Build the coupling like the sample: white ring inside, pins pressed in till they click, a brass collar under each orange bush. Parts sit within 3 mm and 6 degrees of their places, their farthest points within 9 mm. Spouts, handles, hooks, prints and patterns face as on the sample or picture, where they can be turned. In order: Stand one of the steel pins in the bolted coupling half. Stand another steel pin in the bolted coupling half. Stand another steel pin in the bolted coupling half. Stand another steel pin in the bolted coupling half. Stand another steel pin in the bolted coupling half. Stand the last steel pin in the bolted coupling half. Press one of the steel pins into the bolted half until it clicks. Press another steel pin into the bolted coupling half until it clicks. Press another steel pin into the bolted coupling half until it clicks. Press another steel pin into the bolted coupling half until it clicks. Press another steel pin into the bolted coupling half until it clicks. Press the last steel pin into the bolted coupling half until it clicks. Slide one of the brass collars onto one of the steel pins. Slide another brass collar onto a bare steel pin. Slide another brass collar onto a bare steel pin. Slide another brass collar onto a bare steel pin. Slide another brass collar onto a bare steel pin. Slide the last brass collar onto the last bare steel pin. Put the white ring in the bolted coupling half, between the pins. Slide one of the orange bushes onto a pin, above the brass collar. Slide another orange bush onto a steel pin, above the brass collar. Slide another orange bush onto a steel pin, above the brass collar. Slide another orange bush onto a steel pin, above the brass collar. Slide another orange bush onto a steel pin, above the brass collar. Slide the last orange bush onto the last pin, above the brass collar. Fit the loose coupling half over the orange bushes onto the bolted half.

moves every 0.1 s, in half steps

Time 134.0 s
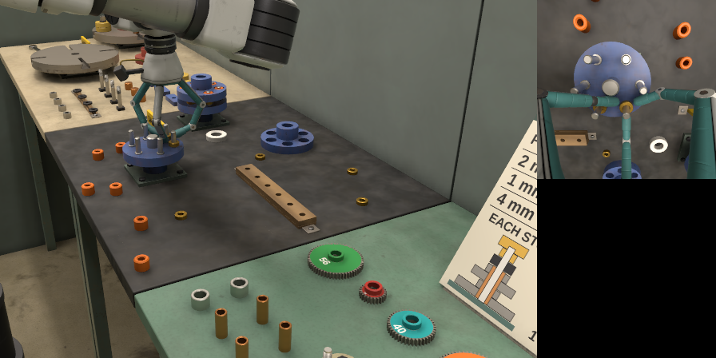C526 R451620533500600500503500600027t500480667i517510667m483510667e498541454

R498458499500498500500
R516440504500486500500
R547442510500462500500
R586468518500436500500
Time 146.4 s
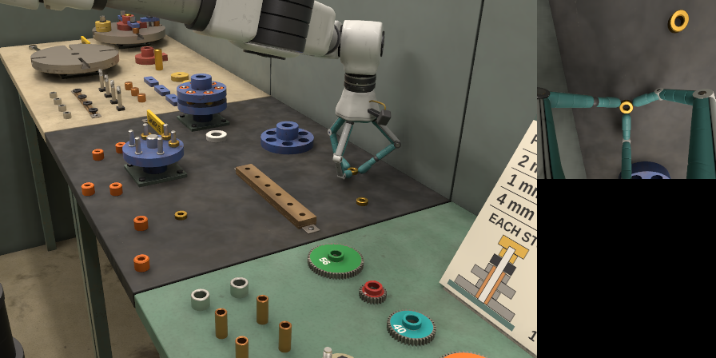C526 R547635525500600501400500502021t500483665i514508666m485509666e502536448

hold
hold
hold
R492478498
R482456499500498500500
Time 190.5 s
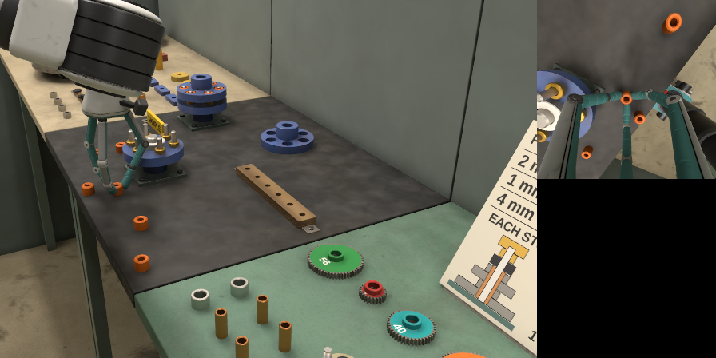C526 R432625500500600500412500452017t500484698i513508698m489507698e458537414

R501450507t500537483i456472473m543474473
R509414521i456471472m543473472
R518388537499500502500t500537483
R529372555498500504500i456470472e515424543
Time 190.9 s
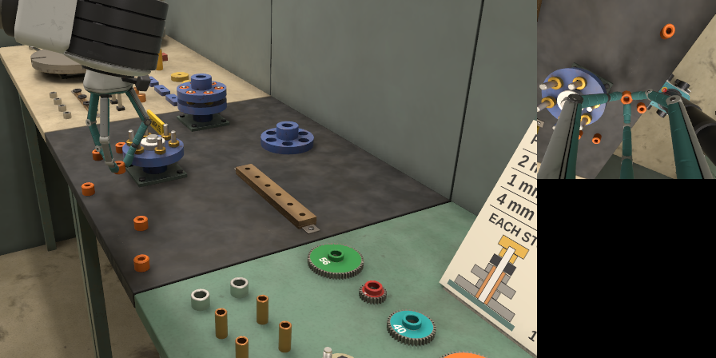C526 R434612503500600500412500452015t500485698i512509698m490507698e459532415

R535368565497500505500m542473473
R537392566497500505500
R531426560
R522478544496500503500
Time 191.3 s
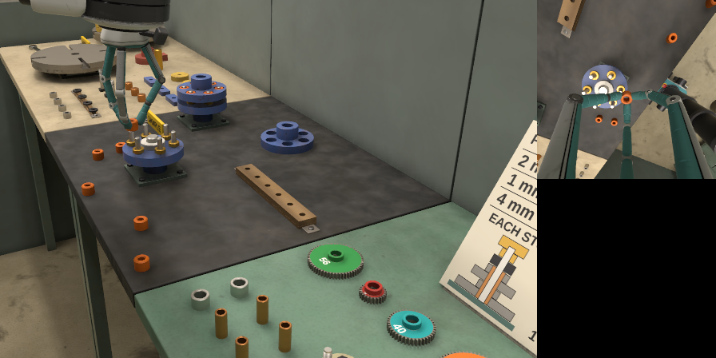C526 R440596513497600499412497452015t500485698i512509698m490507698e461522424

R512516525
R503528511
Ri457469472
R497508501
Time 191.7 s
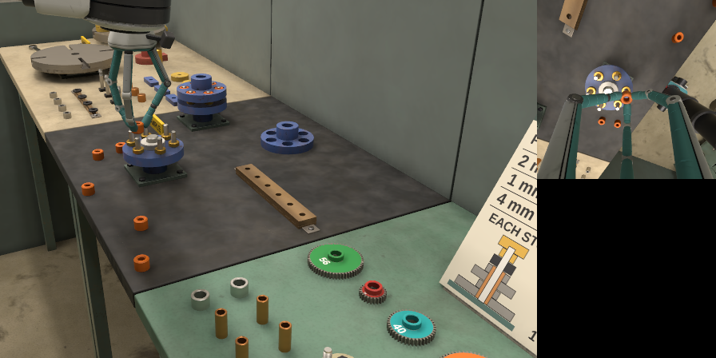C526 R441599515496600497412496452015t500485698i513508698m490507698e460523427

hold
hold
hold
R496502500503500495500
R491504500502498492500i456469471m541472473
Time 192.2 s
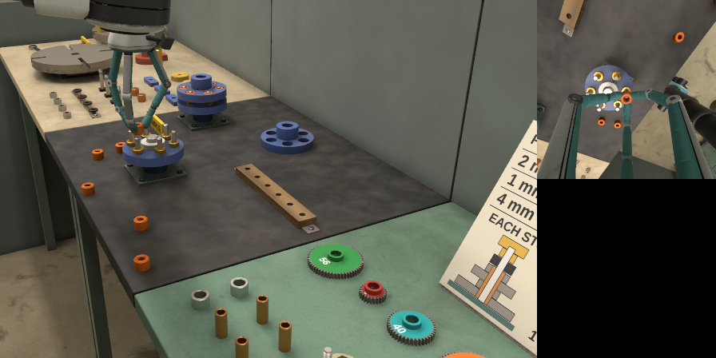C526 R441600515497600498412496452015t500485698i513508698m491507698e461523427

R491508500502498492500
R493508501
R496510500499500497500
R497510501
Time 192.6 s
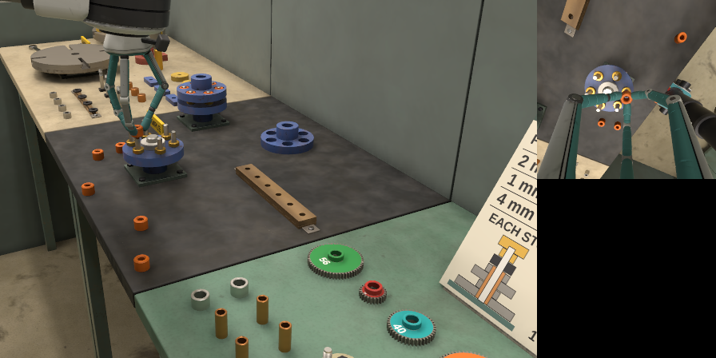C526 R440601515500600499412500452015t500485698i513508698m491507698e460524427

R497512501
R497512501
R497512501
R498512499i457468471m540472474
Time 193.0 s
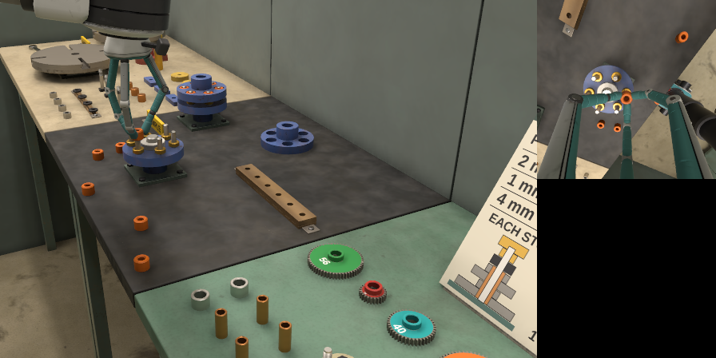C526 R440603515501600498412500452015t500485698i513508698m491507698e460525427

R498512499
hold
hold
Ri456469471m538472475
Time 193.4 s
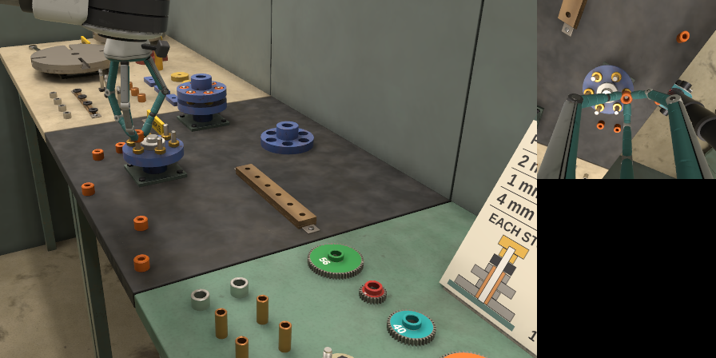C526 R440604515501600499412500452015t500484698i513507698m491507697e460525427

hold
hold
R496516498
R496528498
R496538498
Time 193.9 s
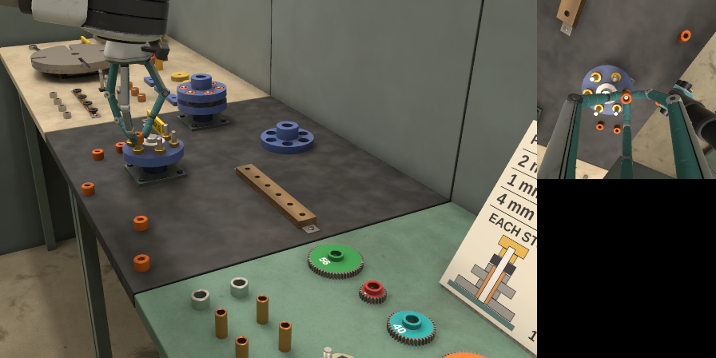C526 R440606515501600499412500452015t500484698i513507698m491507697e460526427

R497542496t501537483m538472476
R497534496
hold
Ri454474473m543474473
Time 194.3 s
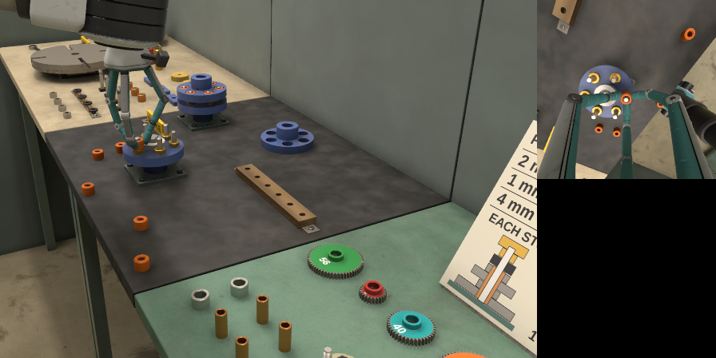C526 R440608515501600499412501452015t500484698i513507697m491506697e460528427

R499518497
hold
hold
R497508496
R497500496t500528489i466477482m532479482
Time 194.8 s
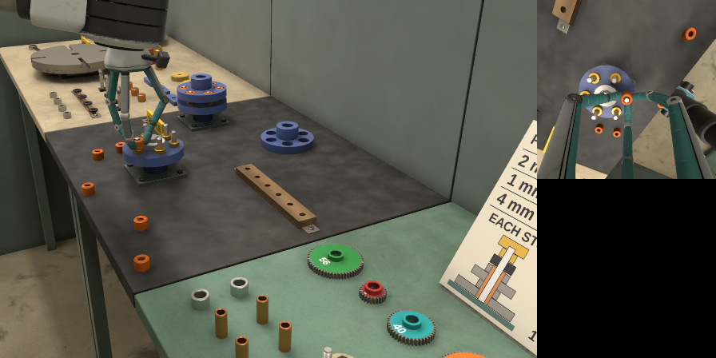C526 R440609515501600499413500451015t500485697i511510697m492508697e460528427

R497498496t500510497i488492496m512492496
Rt500499500i501500500m500500501
Rt500499500i501500500m499500500
Rt500499499i501501499m500501499
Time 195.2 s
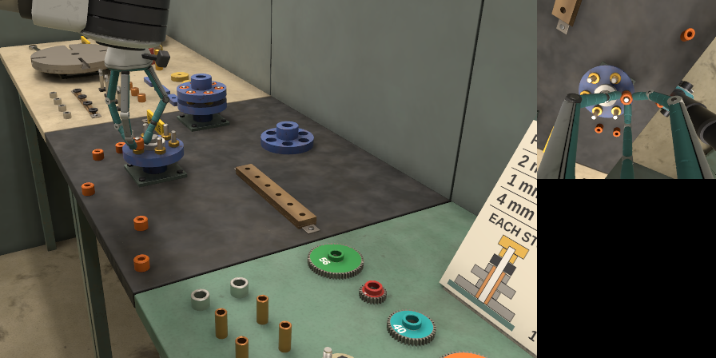C526 R440608515501600499412500452019t500483697i513511698m490509698e460528427

hold
R498496499t500499500i502501500m499501499
R498476499t500498500
R496450503
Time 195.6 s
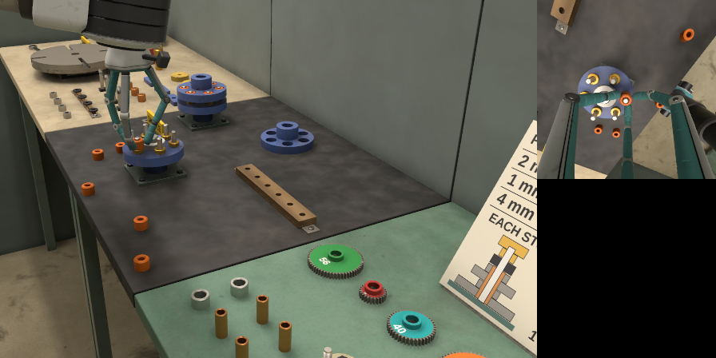C526 R440608514501600498412500452022t500481697i514512698m488510697e460528427

R489422517
R481414535t500500501i502501501m498501501e502452533
R465446568t500499502i504500501m494502502e495470563
R454492593500500500500t500498502i504500501m493501502e484496592
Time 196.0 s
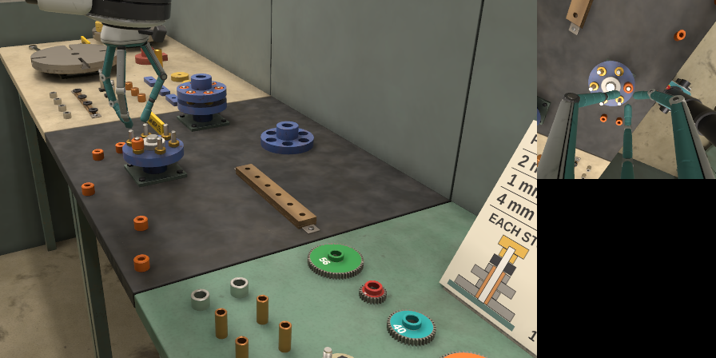C526 R438597518501600499412500452027t500479698i516512699m486511698e460521431

R444542611502500501500t500498501i504500501m494501501e473528608
R443572617e463544614
R442586614t500499500
R445588609
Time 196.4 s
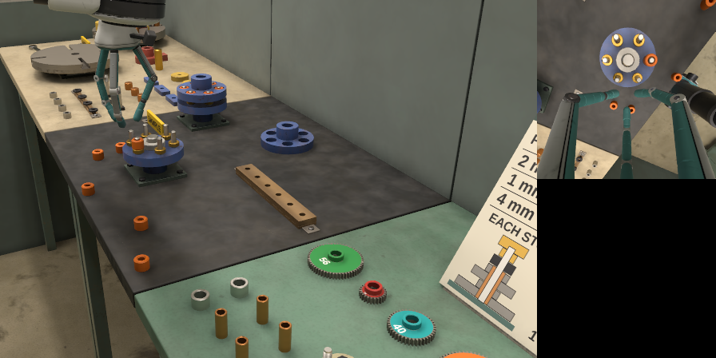C526 R430605536500600498412499452034t500477699i520512699m480512699e455526449

R453574590503500499500
R464558569t500499500
R477534542
hold
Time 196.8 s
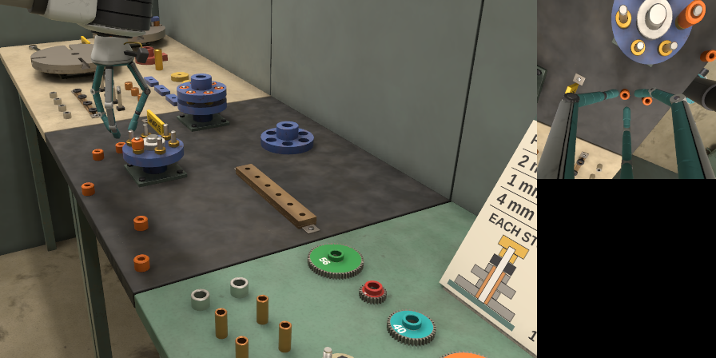C526 R424616549500600499412499452035t500476699i520512699m480512699e448533461

R493506508
hold
hold
R497498501
R497506501
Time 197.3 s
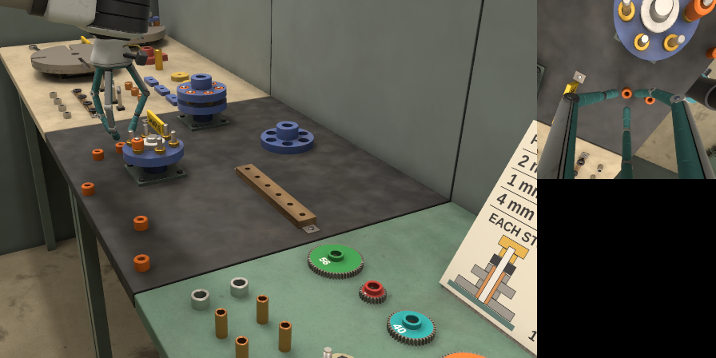C526 R423617550500600500412500452035t500476699i520512699m480512699e448533462

R498522499
R496538498
R496546500
R497538501
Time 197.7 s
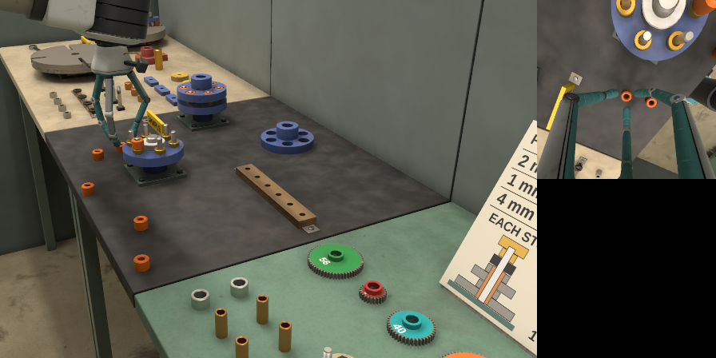C526 R423621549500600500412500452035t500476699i520512699m480512699e447536462

R497524501
hold
hold
Rt500505500i496497500m504497500
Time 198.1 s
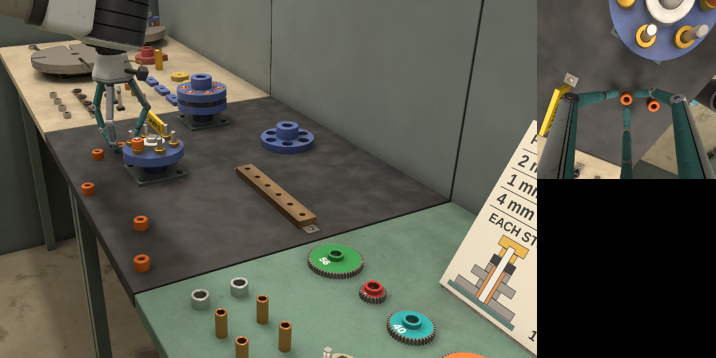C526 R423625549500600500412500452035t500476699i520512699m480512699e446538462

Rt500510500i491494500m509494500
Rt500502500i496497499m503498500
Rt500508497i488493496m511493496
Rt500515495i480489492m519489492
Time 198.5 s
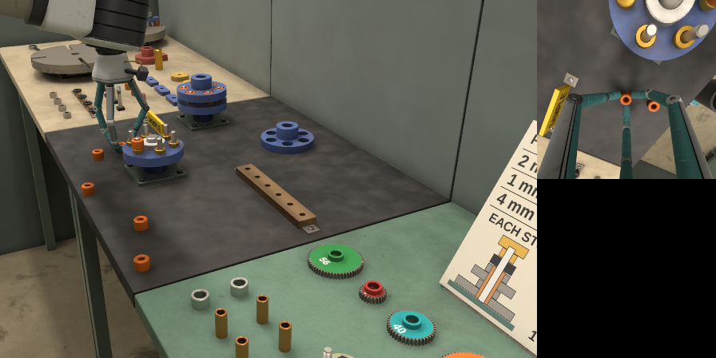C526 R423625549500600500412500452020t500482699i513508698m486508699e446538462

Rt500519493i477487490m523487490
Rt500518494
Rt500517495i479486491
Rt500516495
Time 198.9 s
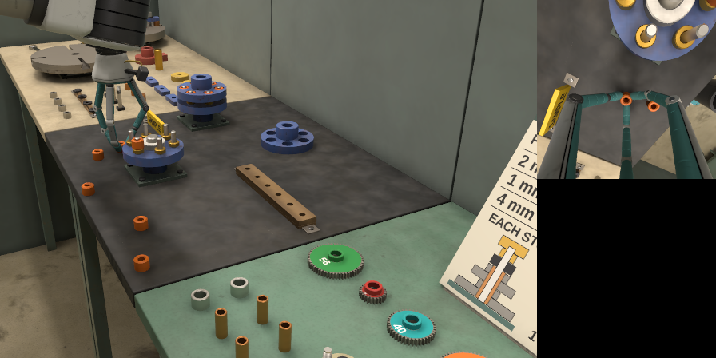C526 R423625549500600500412500452017t500485698i512508698m487508698e446538462

hold
hold
R498480499t500526489i466480482m535480482
R502458496t500536483i456474472m545474473
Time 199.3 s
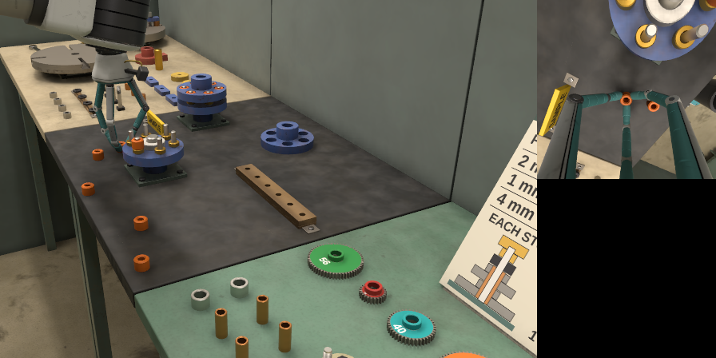C526 R423625549500600500412500452017t500485698i512507698m487508698e446537462

R516430484i455473471m546474472
R533412468499500502500i454472471m546473472
R552404451498500504500e541444442
R566400438e543438434
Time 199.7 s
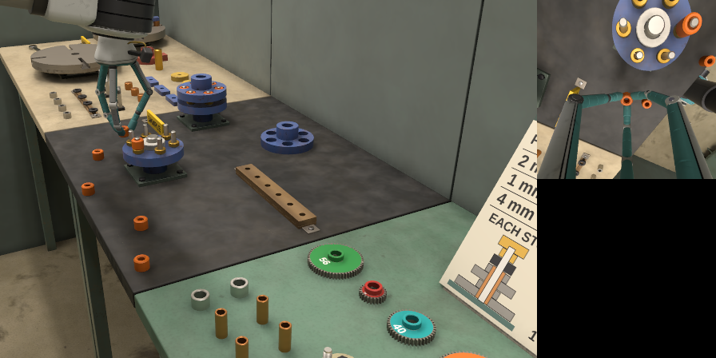C526 R428613546500600500412500452015t500486697i512508698m488508698e451531457

R571404434497500505500
R568414435
R553446449496500503500
R535482465
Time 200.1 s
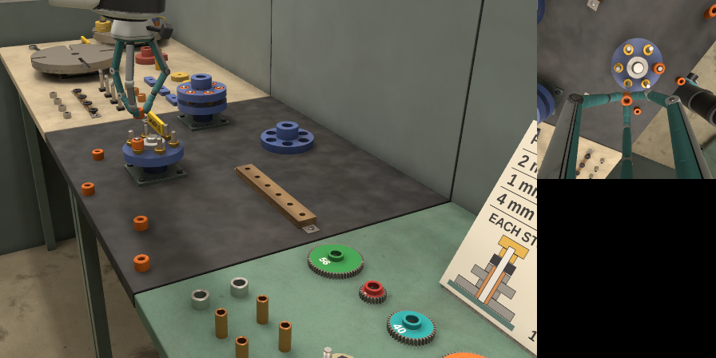C526 R439599535497600499412497452015t500486697i512508698m488508698e457523446

R519502483497500501500
hold
hold
R498500499
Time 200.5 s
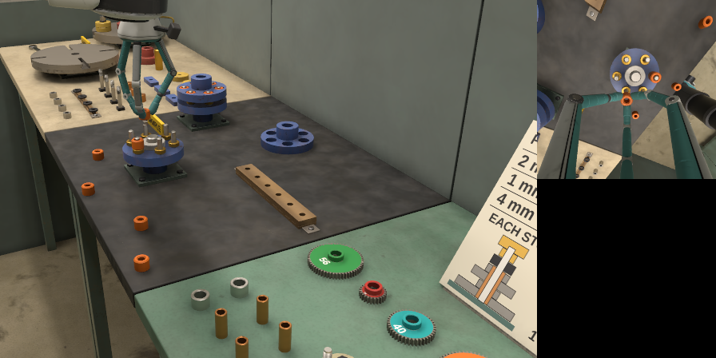C526 R441600533497600498412496452015t500486697i512508698m488508698e457523444

hold
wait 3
R496500500t500534485i453473470m546473471
hold
hold
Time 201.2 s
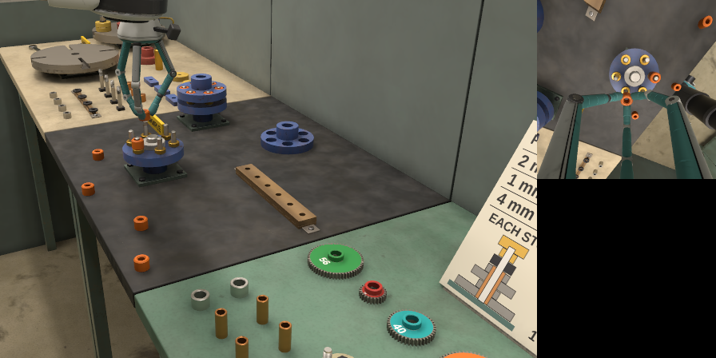C526 R441600533497600498412496452015t500486697i511508698m488508698e457523444

hold
R497504501
R497512501
R497516501
R497516501
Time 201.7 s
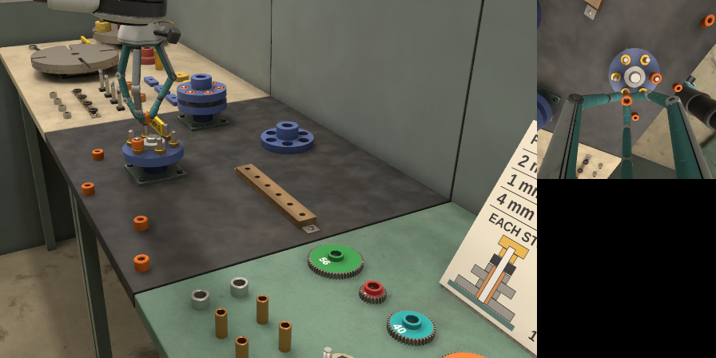C526 R441602533497600498412496452015t500486697i511508698m488508698e457524444

R497512501
R498512499
R498512499
R496514498
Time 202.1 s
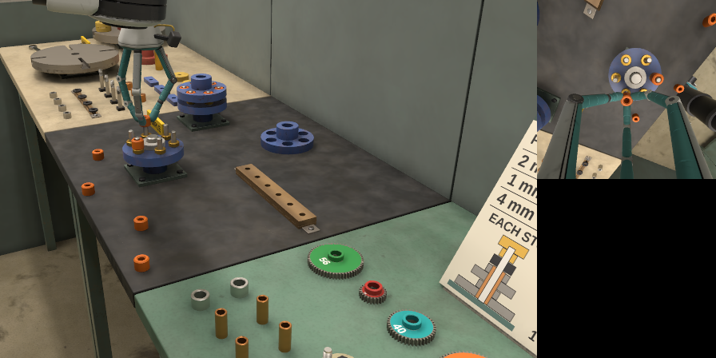C526 R441603533497600498412497452015t500486697i511508698m488508698e457525443

hold
Rt500533486i454472470m547473471
hold
hold
R496518498
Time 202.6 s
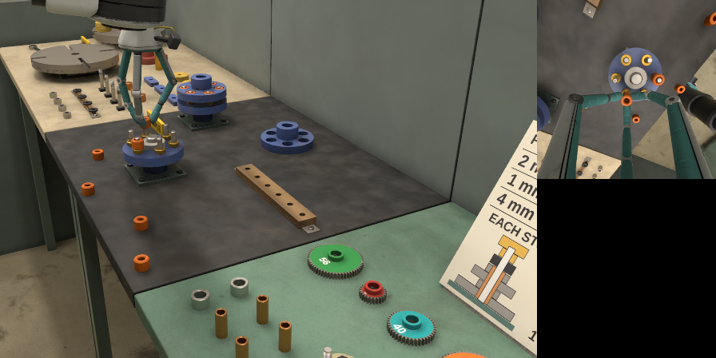C526 R441604533497600498412497452015t500486697i511508698m488508698e457526443

R496528498
R496540498
R497542496
R497534496
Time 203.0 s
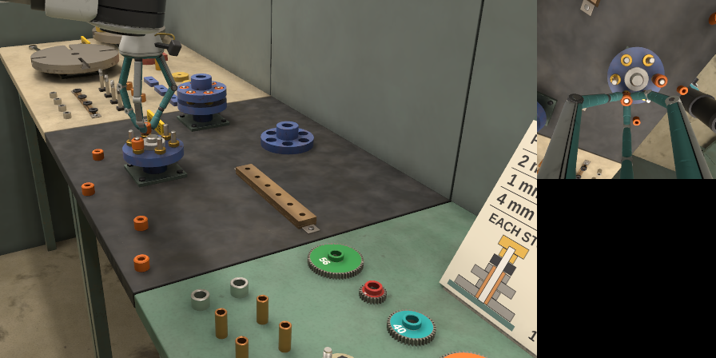C526 R441607533497600498412497452015t500486697i511508698m488508698e456528443

hold
Rt500535483i455473472m545473472
hold
hold
hold
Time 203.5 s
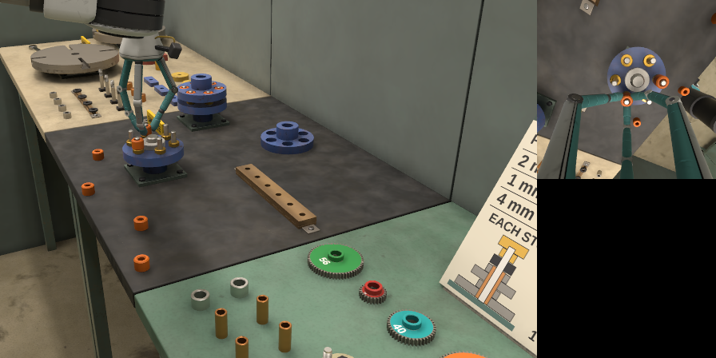C526 R441608533497600499412497452015t500487696i511508698m488508698e456528443

R495510497
R495502497t500527489i465478481m535479481
Rt500509497i487492495m513492495
R495502497t500499500i500501500m500501500
Ri501501500m499501500
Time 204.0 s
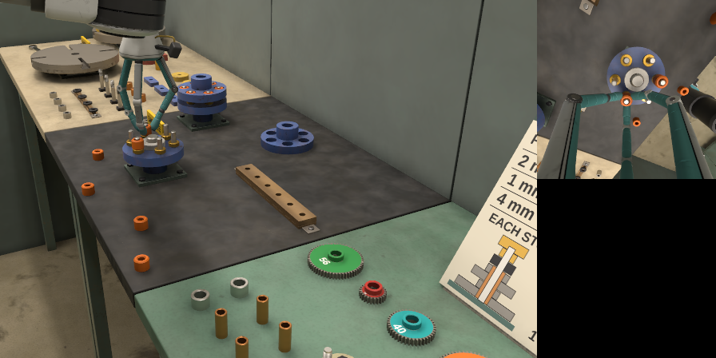C526 R441608533497600498412497452017t500485697i512508698m487508698e456528443

R496498498
R496478498t500501500
R494452494t500499500i502501500m499501500
R486424483t500499499
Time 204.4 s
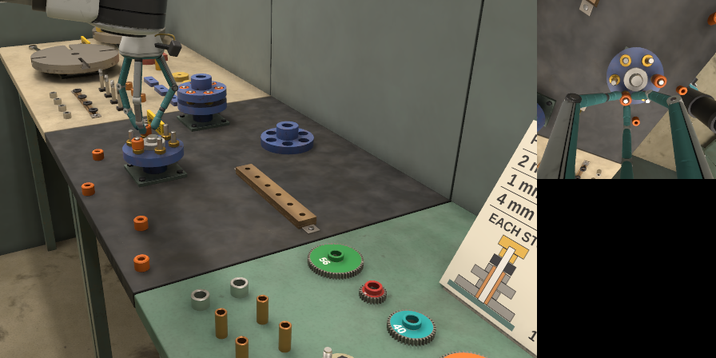C526 R441606532497600498412496452022t500483697i513510698m485510698e457527443

R474412468t500499499m499501500e515454469
R455444441501500498500t500497501i505502500m497501500e516470450
R439492416t500496503i505502501m496501501e515496431
R426544398501500498500t500496502
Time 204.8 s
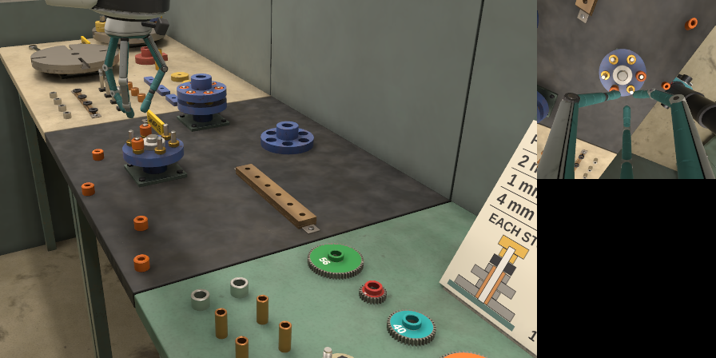C526 R436597525498600499412497452029t500479698i518512698m482511699e459522437

R423572394502500496500t500497501i502500501m498501501
R422586396
R426586402t500499501i501500500
R436574417501500498500i501500500
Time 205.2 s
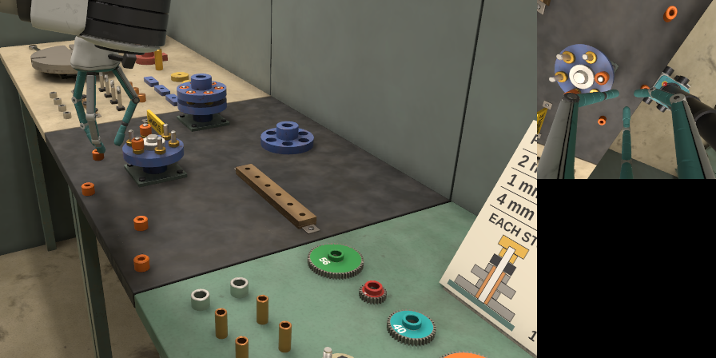C526 R425609508500600500412500452034t500476699i520512699m480512700e460530424

R451556436
R468534459
hold
R492506493
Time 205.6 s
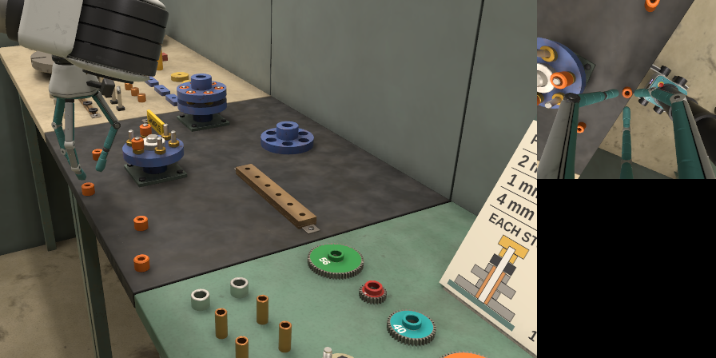C526 R419616500500600500412500452034t500476700i521512699m480512700e459535418

hold
hold
hold
R497516501
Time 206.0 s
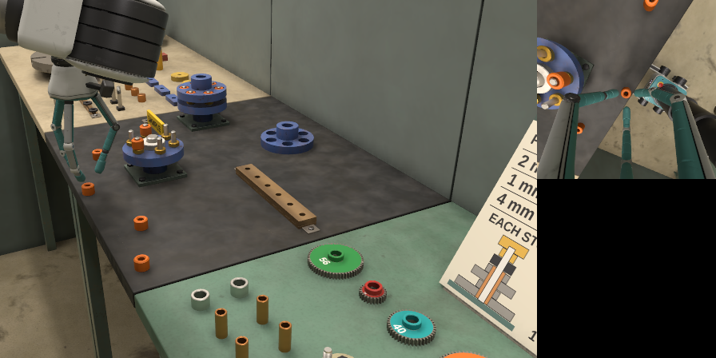C526 R419617500500600500412500452034t500476700i521512699m480512700e459535418

R497532501
R497544501
R497544501
R497532501
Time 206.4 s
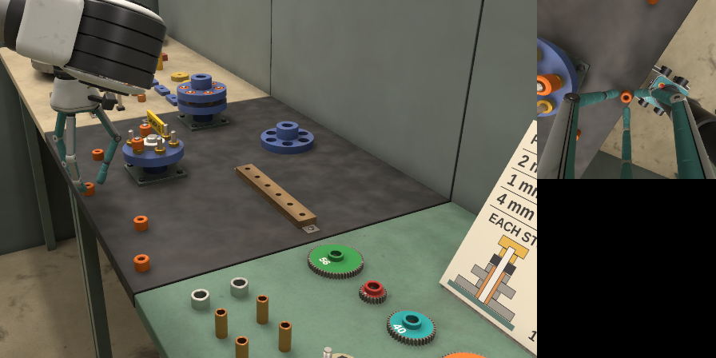C526 R419622500500600500412500452034t500476700i521512699m480512700e458538418

hold
hold
Rt500503500i498499500m502498500
Rt500509500i493496500m507495500
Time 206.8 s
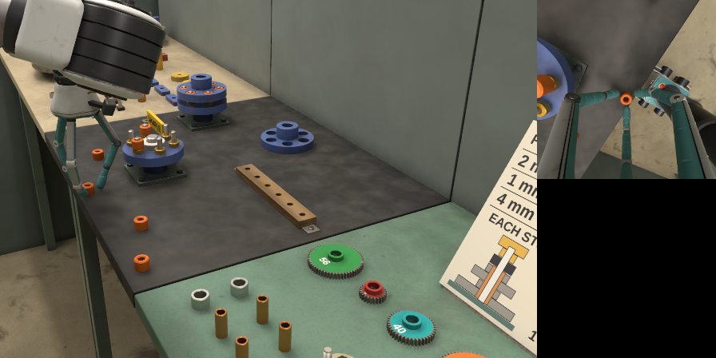C526 R418625500500600500412500452033t500477700i520512699m480512700e457540418

Rt500502499i498499499m503498499
Rt500508497i490494497m511494496
Rt500505500i497498500m503498500
Rt500498501i502501501m498502501
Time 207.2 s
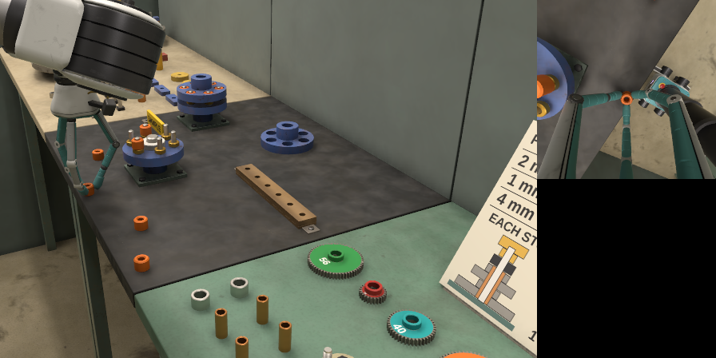C526 R418625500500600500412500452020t500484699i515509699m486508699e457540418

Rt500503499i494496498m507496498
Rt500511495i484490493m517490493
Rt500517493i478487490m522487490
Rt500516494i479489491
